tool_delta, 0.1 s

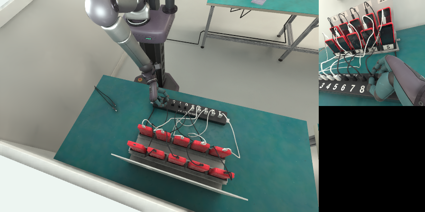R 6 707 375, 74 59 -33, -41 0 -91, 0, tips 17 36 106, 19 55 108, 6 45 63, -11 43 55, -22 42 50. Base. Camera 754, -5 89 45, 100 6 0

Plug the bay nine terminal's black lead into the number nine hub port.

R496499502502499498501t503518489i504482487m500500500r500500500l500500500 B500500500
